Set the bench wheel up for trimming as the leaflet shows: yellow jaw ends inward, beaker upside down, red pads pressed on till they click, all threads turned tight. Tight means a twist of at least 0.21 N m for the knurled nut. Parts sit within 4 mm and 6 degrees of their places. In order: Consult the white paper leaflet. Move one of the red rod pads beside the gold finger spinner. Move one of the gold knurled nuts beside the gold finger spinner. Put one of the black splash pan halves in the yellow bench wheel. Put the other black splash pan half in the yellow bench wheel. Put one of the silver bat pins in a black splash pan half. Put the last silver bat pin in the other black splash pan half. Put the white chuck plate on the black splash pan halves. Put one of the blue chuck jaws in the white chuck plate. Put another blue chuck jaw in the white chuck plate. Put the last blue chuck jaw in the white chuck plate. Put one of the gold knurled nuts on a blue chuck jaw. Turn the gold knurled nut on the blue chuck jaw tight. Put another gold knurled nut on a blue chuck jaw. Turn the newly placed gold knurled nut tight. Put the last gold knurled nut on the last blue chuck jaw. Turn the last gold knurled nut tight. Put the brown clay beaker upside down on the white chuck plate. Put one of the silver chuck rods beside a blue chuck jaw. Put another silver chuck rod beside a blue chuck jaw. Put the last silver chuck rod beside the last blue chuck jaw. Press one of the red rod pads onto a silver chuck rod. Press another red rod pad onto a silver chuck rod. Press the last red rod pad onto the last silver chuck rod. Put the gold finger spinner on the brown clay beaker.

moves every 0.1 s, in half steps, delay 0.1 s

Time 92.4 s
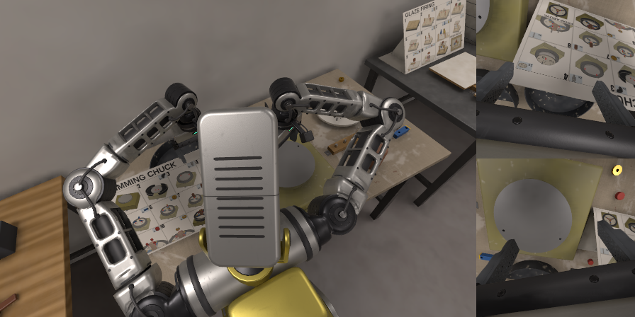C552 R512648364500600500434500425110e578624370 L451647368500600500410500456110e401608318

L463498478500472500500
R494500501500504498460 L424498457500442500500
R460498503499528490460e457462513 L402498446500430500500
R426496507498554480460e419422516 L407500447500430500500
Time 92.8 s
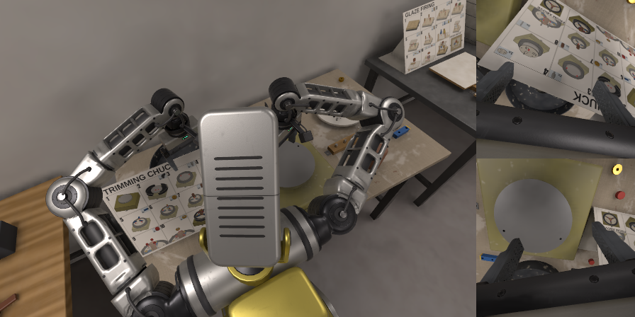C552 R509648365502600499428501430069e574621371 L438647360500600500430500429110e390608309

R409496511495568476477e399408511 L407500449500430500500
R406496510493572477500e390428508 L407498447500428500500
R406496510491572479500e388452508 L409496447498428500500
R404496508487570479500e390472508 L407498447498430500500
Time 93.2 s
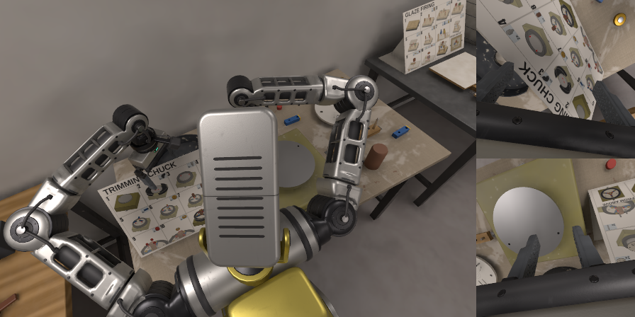C552 R490647367517598489404514474046e551605374 L418647349500600500475500403110e378608292

R404496506484570482500e394484505 L407498449500430500500
R402496504482570484500e402496502 L407498449500430500500
R400496504480570488500e407504500 L409498449498430500500
R398496505479570491500 L409498447498430500500
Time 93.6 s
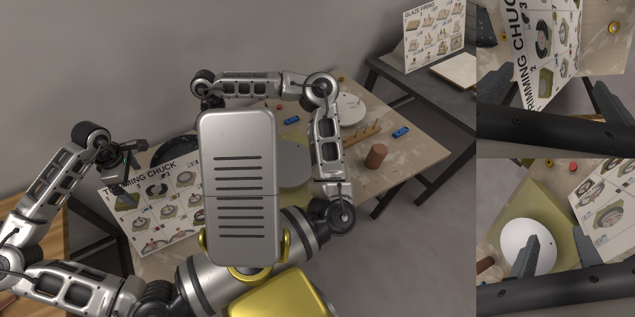C552 R469646368518593467406526522046e529603374 L399646338500600500527500404110e370612275

R396494505477570493500 L409498447500430500500
R394494505477570495500 L407498449500432500500
R394494505475570497500 L407498449498432500500e491520441
R392494507474570501500 L409498449498430502500
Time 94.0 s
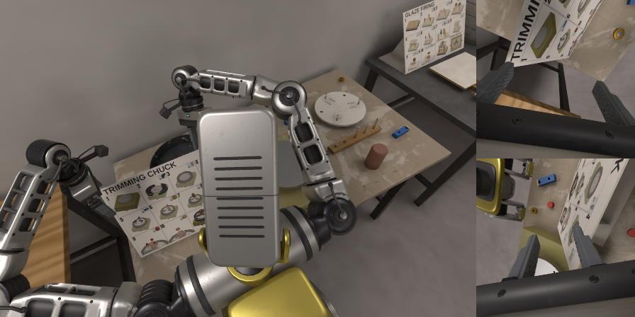C552 R446645369500585447429538560046e513608373 L379646327501600500571499430110e367617261

R390494510474572505500 L409498449500430502500
R395496511477568507500 L409498447500430500500
R418514508483552506500 L407498447500430500500e499516464
R448530506489532505500 L413498452498436502500e504504467
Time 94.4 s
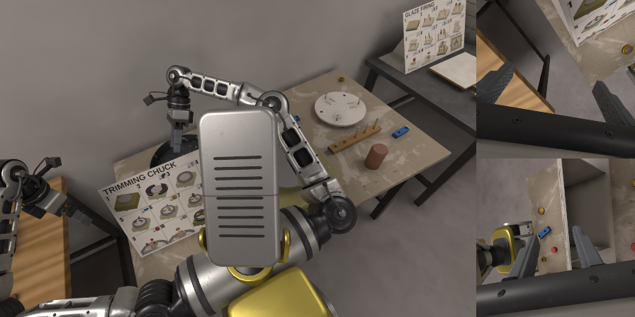C552 R425645371472575441461547579046e505614372 L359645316501600500597499475110e366622251

R478524505493516505500 L448498470498460502500e504498481
R494508503 L483498490e501498496
Le502498498
L500500500
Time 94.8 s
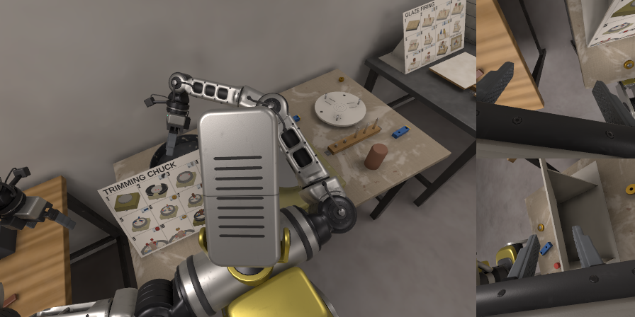C552 R423648372466573441466549580046e506616374 L352645312500600500600500493110e366622249

R500500500 L500500500500500500500
R500504498
R494518487
R489534475
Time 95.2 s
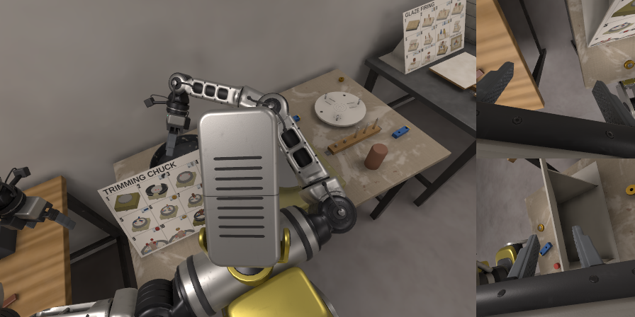C552 R422650370466573441465549580046e507616374 L352645312500600500600500493110e366622249

R484540470
R484540468
R482542466
R482540470502500500500
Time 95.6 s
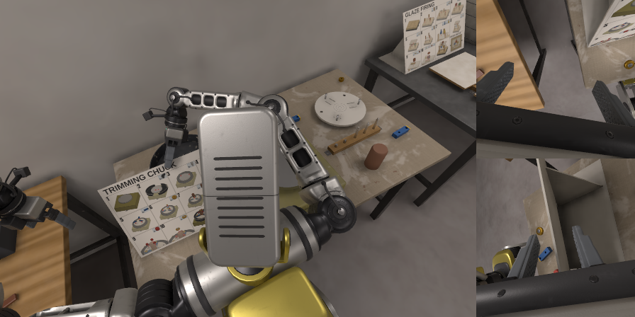C552 R419658364466573441466549580046e506619375 L352645312500600500600500493110e366622249

R487530477
R492518485
R497508492
R498502496
